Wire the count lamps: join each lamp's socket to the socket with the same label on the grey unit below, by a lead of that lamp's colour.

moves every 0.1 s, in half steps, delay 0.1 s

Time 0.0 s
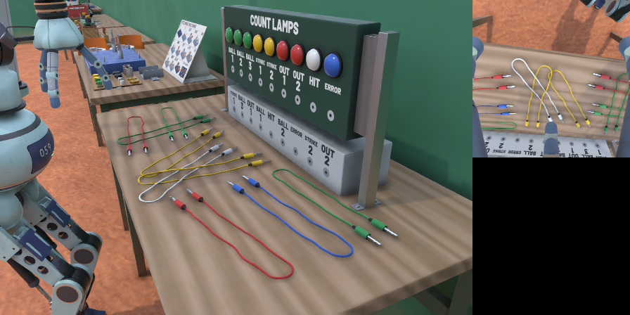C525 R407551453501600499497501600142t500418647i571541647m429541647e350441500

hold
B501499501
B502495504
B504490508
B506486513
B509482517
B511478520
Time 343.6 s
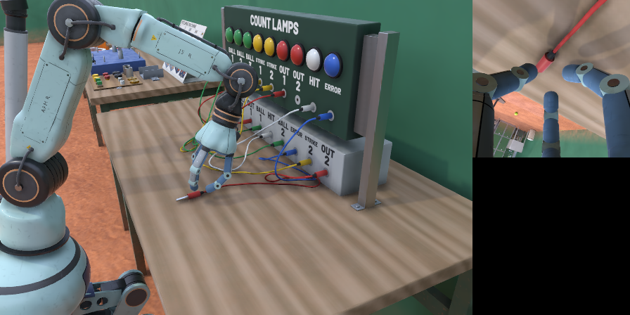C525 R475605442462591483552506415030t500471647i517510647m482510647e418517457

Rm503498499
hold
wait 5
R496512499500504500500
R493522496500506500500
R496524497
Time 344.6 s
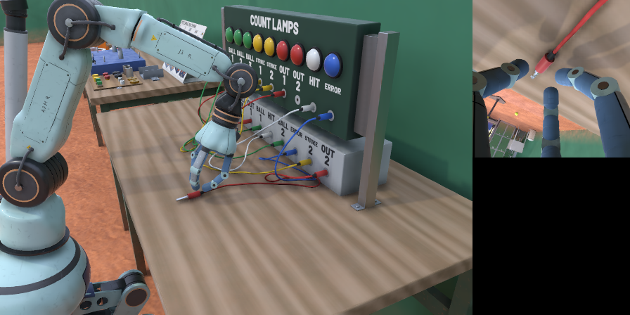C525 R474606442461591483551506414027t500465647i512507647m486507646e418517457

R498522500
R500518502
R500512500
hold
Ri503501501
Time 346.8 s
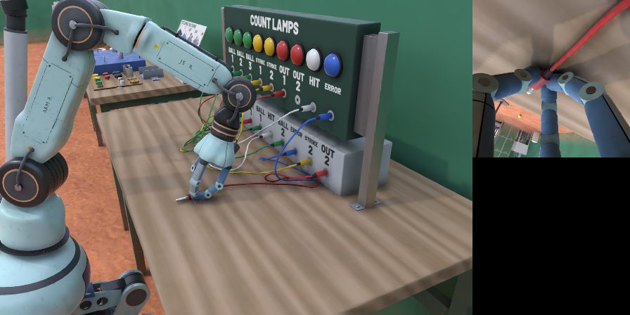C525 R473612442461591484549506413004t500479645i501501645m493501647e420518457

R500466500
R500438500t500532480i465479460m540480456
R500418500t500527485i470481469m536482466
R500416500t500526486i470482470
R500428500t500530482i467480463m539481460
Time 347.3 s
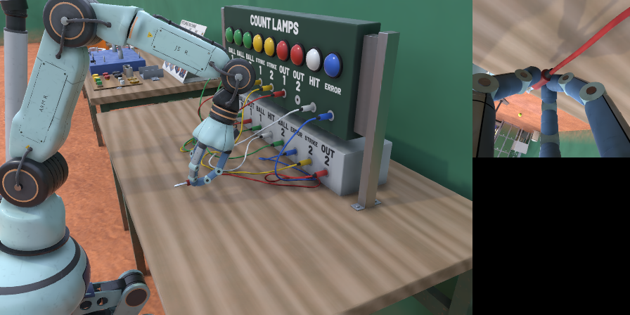C525 R473600442461591484549505413004t500479645i501502645m493501647e415516457

R500448498t500533479i464478458m541479454
R500464498t500536475i462477451m543478447
R500482500
Rt500534477i463478455m542479451
R502500500t500529483i467480464m538481461
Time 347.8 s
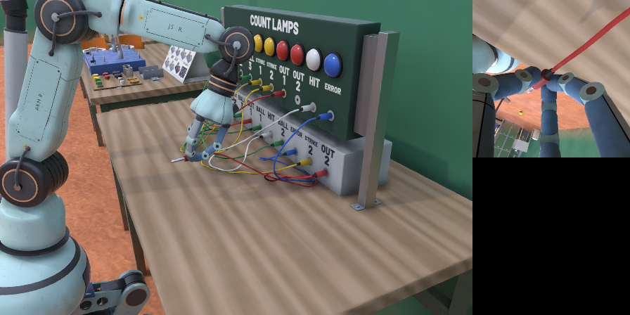C525 R473587441461591484549505413004t500480645i501502645m493501647e412515457

Rt500526486i470482470m536483467
B499500500
B491499500
B480498500
B475498500
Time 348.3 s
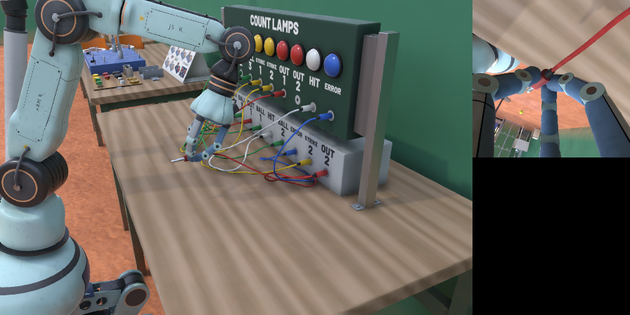C525 R473587441461590483549505413004t500479645i501502645m492501647e412515456

B481499500
hold
hold
hold
R498500500
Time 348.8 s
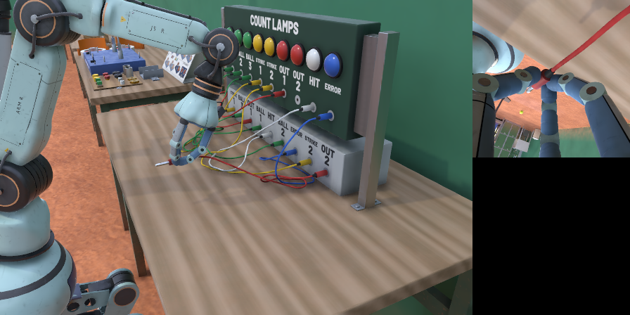C525 R466587437461591484549505413004t500479645i501502645m492501647e405515452

hold
hold
R510492510500496500500
R522484521500486500500
R529482527500466500500
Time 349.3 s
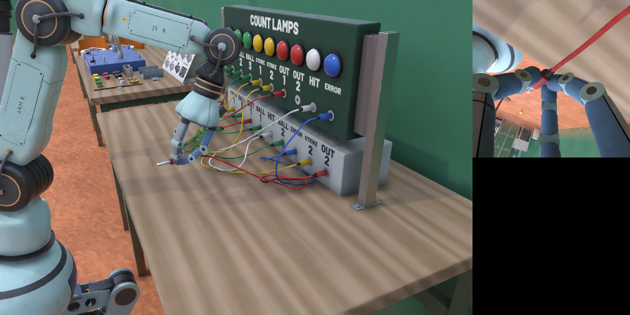C525 R467586438461591483550505413004t500479645i501502645m492501647e406515453

R532480531500444500500
R532478533500432500500
R532480533502428500500t500528483i468481466m537482463
R532480531502428500500t500532480i465479460m540480457
R531480529500426500500t500535477i463478454m543479450
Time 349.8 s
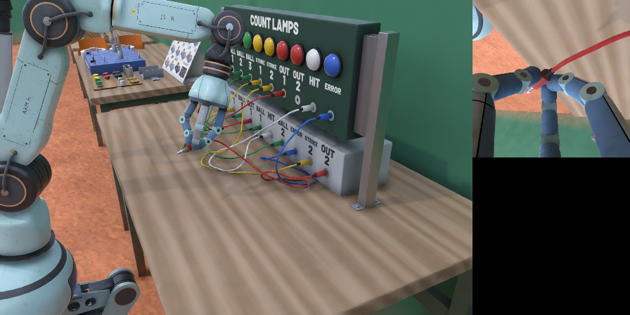C525 R475581446474591466586505450004t500479645i501502645m492501647e406516456

R529480529500424500500t500536475i462477451m544478447
R529482529500424500500
R529482529502426500500t500535476
R529484527502428500500
R528484524500426498500
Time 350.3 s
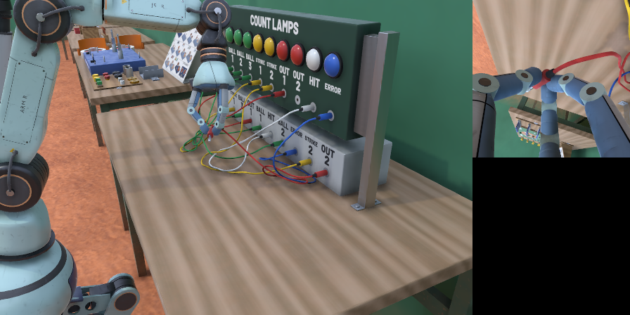C525 R485576454503591458598506518004t500480644i501502645m492501647e400513457

R527484526502424500500t500533478i464477455m542479451
R528484524502424500500m543479451
R530486525502424500500t500535476i463477451m544478447
R528486524500424500500
R528486522500424498500t500533478i464477455m542479451
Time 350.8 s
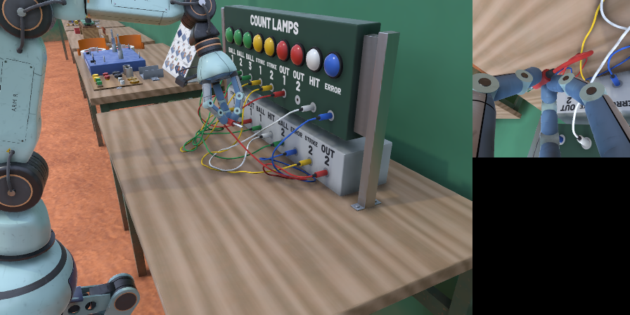C525 R493571461529591470563506578004t500480644i501502645m492501647e392511455

R530488523502426498500
R530488521502426500500t500535476i463477451m544478447
R530490521500424500500
R528492520500424500500t500533478i464477455m542479451
R527496518502434500500t500528484i468480465m539481461
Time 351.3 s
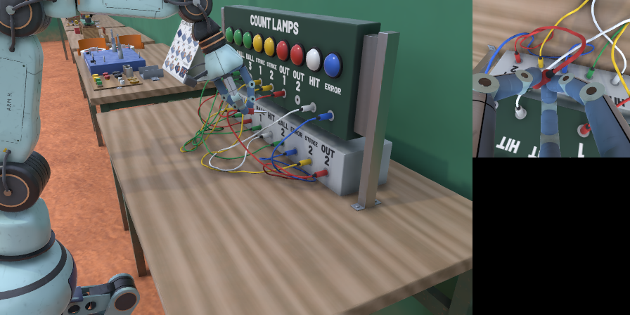C525 R502568468542591497496505600004t500480644i501502645m492501647e390510454

R524498513502446500500t500530481i466479461m540480457
R518502510500460500500t500530482m540480458
R514504509500476498500t500525486i470481470m536482466
R509502506500488498500
hold
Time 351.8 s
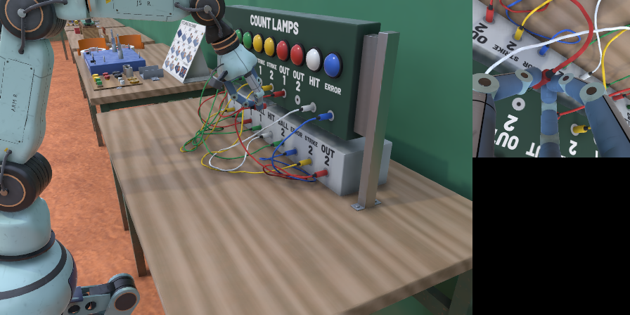C525 R508568472540590516453505588004t500480645i501502645m492501647e397512454

hold
Ri470481469
R502500502
R516500510
R533500517500498498500
R544500524503496496500
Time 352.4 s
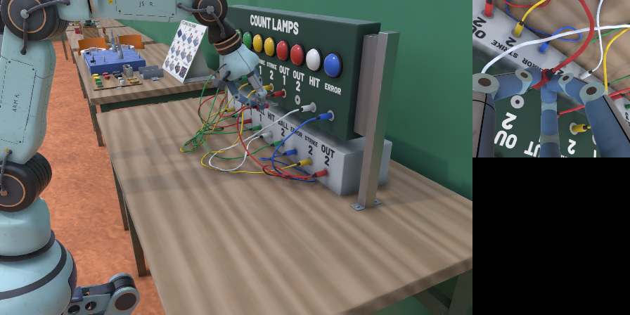C525 R509568473540590516452505587004t500480645i501502645m492501647e399513454

R546500526503496496500
R540500523
R535502518
R528504514
R520504512
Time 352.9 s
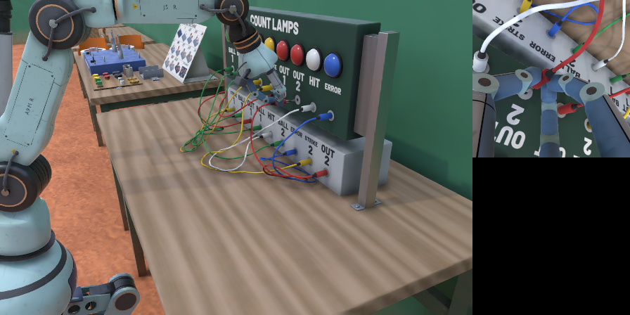C525 R521568479541590518450505586004t500480645i501502645m492501647e410517456

R514502509
R513500505
hold
R505500503t500529483i467479463m539481460
Rt500532479i464478457m541479454
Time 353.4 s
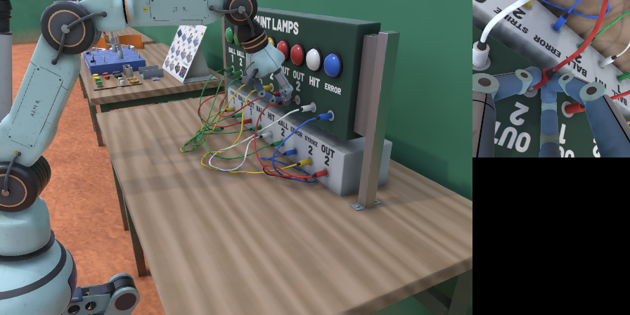C525 R524568481541589518450505586004t500480645i501502645m492501647e413520457

Rt500535476i462477451m544478447
hold
R505502503
R509502504
hold
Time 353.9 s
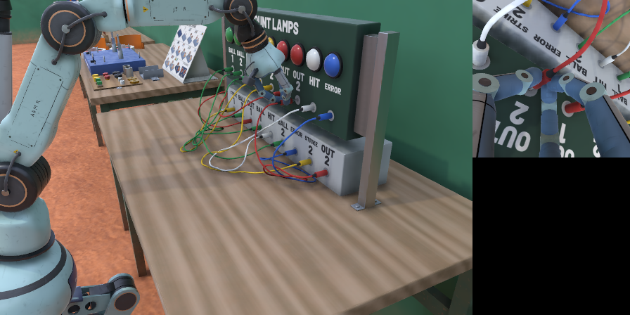C525 R524568482541589518450505586004t500481644i501503645m493501647e414520457

hold
hold
R507500504
R511500504
R513500505
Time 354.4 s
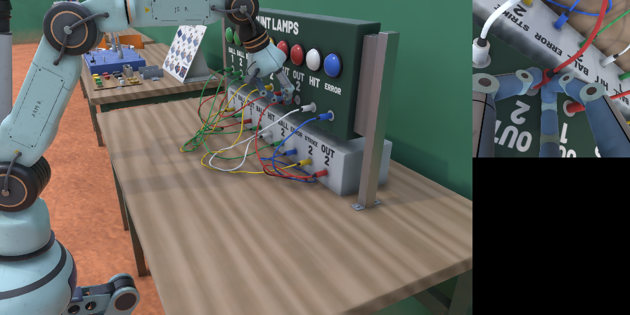C525 R525568482541589518450505586003t500481644i501503645m493501647e415520457

R513500507i462476451
R513502507t500534477
hold
hold
R505502503t500527485i468480466m536481464
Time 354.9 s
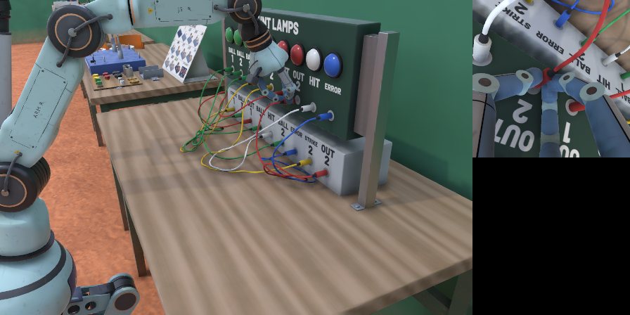C525 R526568482541590518450505587003t500481644i502503645m493502647e416521457

R500502500t500510496i487492491m515492491
R500502498t500499500i501500500m499501500
R501502496t500497500i503501500m498502500
R491502492t500496499i504502499m497502499
R479502485t500490501i517508500m489508499
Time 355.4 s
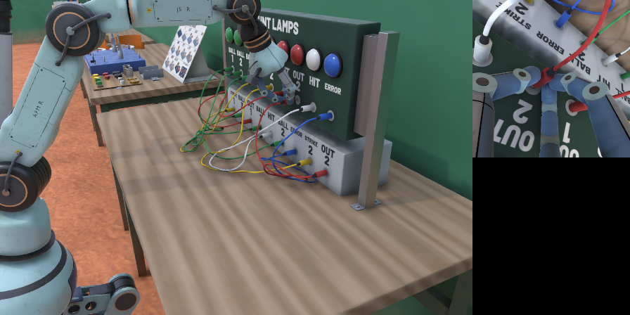C525 R526568482541589518450505586010t500478645i503505645m490503648e415521457

R473500484t500488502i520509501m490508499
R474498486t500494502i516507501
R485500493t500502501i507503501
Rt500508501i501500501
Rt500508500
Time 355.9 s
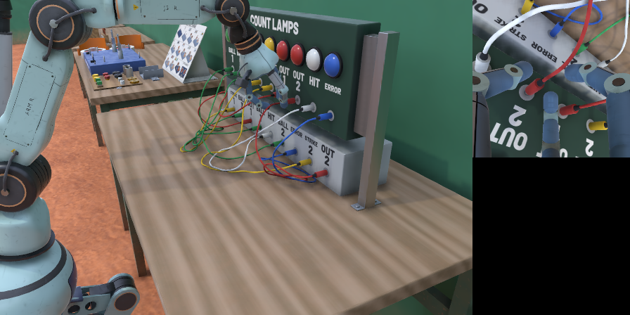C525 R521568479541589518450505586036t500470646i522513646m480511647e409517456

Rt500505500i499499500
Rt500505500i496497500m505498500
R502500502t500505500i496497500
R502498502t500505500i496498500m505498500
R502498500t500505500i495498500m505497500
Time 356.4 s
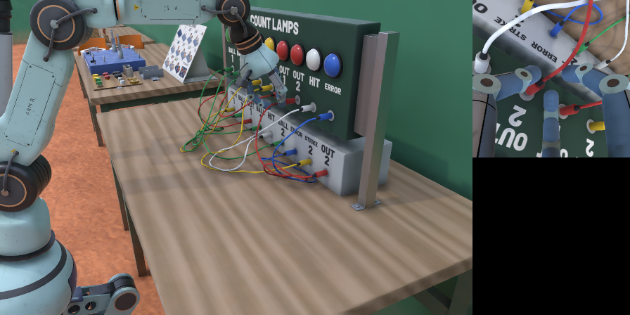C525 R521568479541589518450505586024t500480647i518510647m483510647e409517456

Rt500505500i495498500m505497500
Rt500505500i495497500m505497500
Rt500505500i495497500m505497500
Rt500505500i495497500m505497500
Rt500505500i495497500m505497500
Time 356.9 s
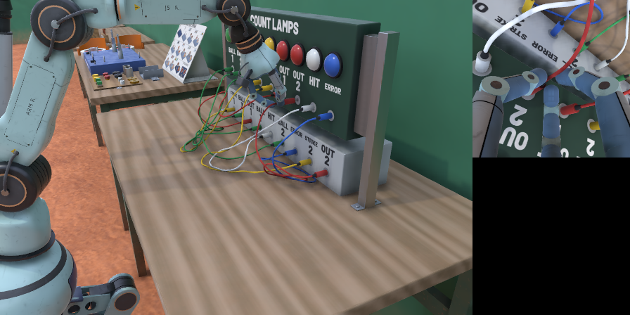C525 R521568479541589518450505586010t500486647i512507647m490506647e410517456

Rt500500499i495497500m505497500
R504502503i495497499m506497499
R509502506t500500499i494496499m506497499
R517500508i494496499m501499499
R520502510t500501500i493496499
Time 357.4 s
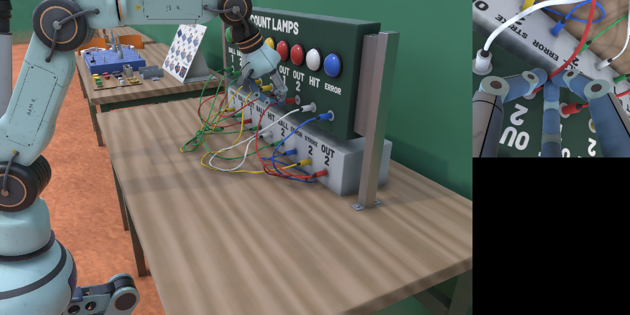C525 R522568479541589518450505586003t500486647i509504648m496503647e410518456

R524502511i491496498
R530502512t500507497i487494492m506493496
R532504515t500508497i485493491m507492496
R522506513t500509496i485493490m509491494
R514504509i484492490m509490494
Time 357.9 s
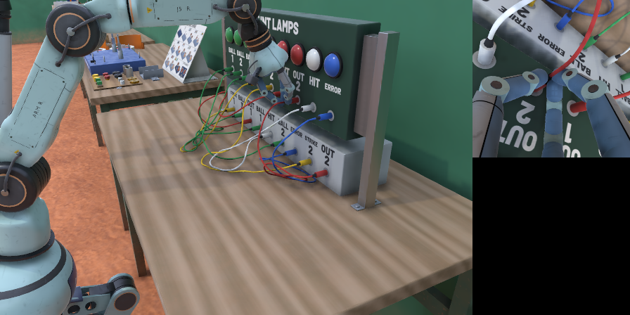C525 R526567481540590518450505587003t500487646i509504650m498506646e416521457

Rt500509496i482491489m510489493
Rt500510496i481490488m511489492
R512504509i481491488m511490492
R507504506t500498499i494498494m499497498
R502504502t500477502i518512499m474511503
R498504502t500462501i534521498m458520502
R492502498t500463500i535522498m456521500
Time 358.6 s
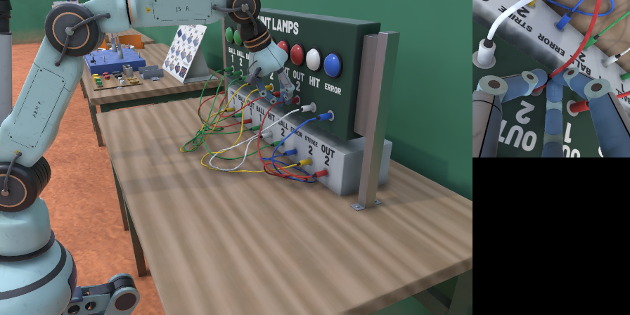C525 R526567481541589518450505587008t500483646i511505648m496506646e415521457

R480490490t500479499i524514498m473514498
R467478483t500493499m483508498
R452474465500500502500
R440478446498500508500m498501500
R439494430495502513500
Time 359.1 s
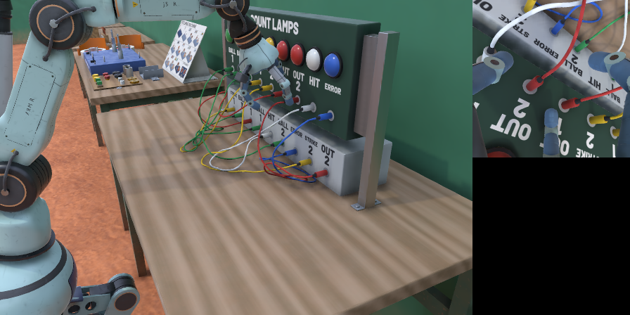C525 R519564477541589518450505586089t500448647i545526647m454527646e407516455

R445510419492502517500m501499500
R451522412494502519500
R453528411494502517500
R454530409494502517500
R453530411492500517500
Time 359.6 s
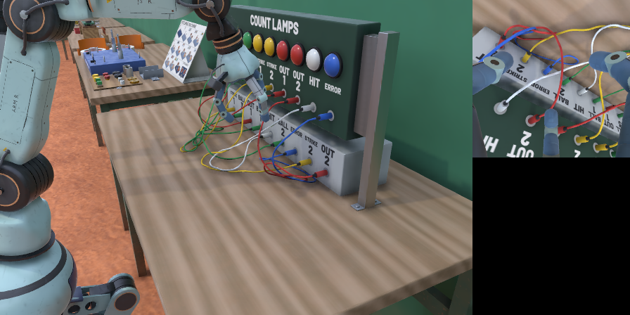C525 R504567455529595514451502587089t500448647i545526646m454526646e400513452

R460528420493500515500
R468524436495502513500
R477518452496502509500
R484512468496500507500
R493506484
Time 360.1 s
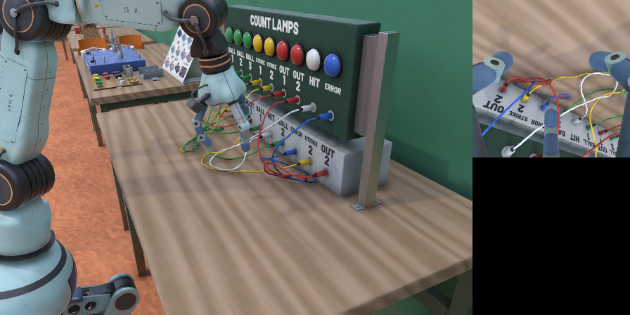C525 R494574435517598509451500587089t500448647i545526646m454526646e399512451

R499502496
hold
hold
hold
hold
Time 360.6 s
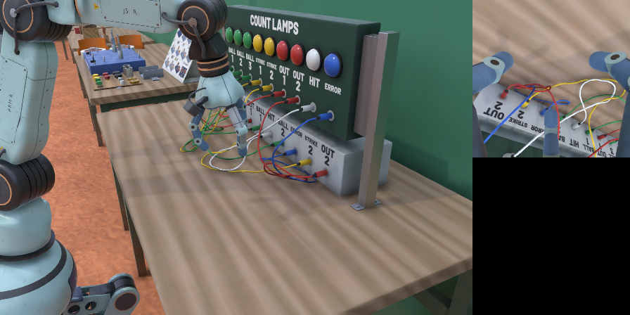C525 R492575433515598508451500587089t500448647i545526646m454526646e399513450

hold
hold
hold
hold
